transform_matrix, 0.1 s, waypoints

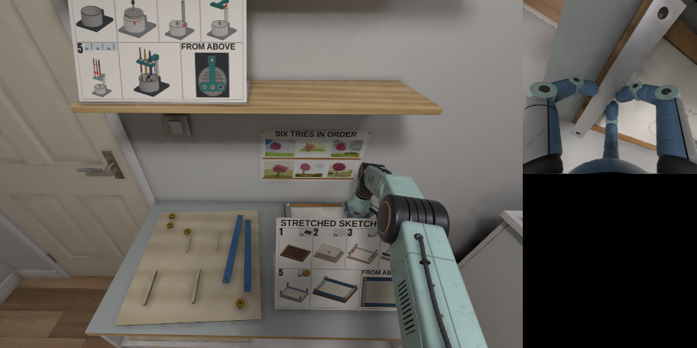R 658 -171 34, -1 -1 -100, -2 100 -1, 21, tips 0 -25 133, 11 10 130, -12 10 130. Base. Camera 56 211 771, 78 1 -63, 1 -100 0
matrix: -1.000 -0.023 -0.012 0.658 -0.023 1.000 -0.006 -0.171 0.012 -0.006 -1.000 0.034; gripper: 0.021; thumb: 0.000 -0.025 0.133; index: 0.011 0.010 0.130; middle: -0.012 0.010 0.130
base: 0.000 0.000 0.000

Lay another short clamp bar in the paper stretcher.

matrix: -1.000 -0.018 0.001 0.658 -0.018 1.000 -0.006 -0.171 -0.001 -0.006 -1.000 0.034; gripper: 0.006; thumb: 0.000 -0.018 0.129; index: 0.010 0.006 0.129; middle: -0.011 0.006 0.128
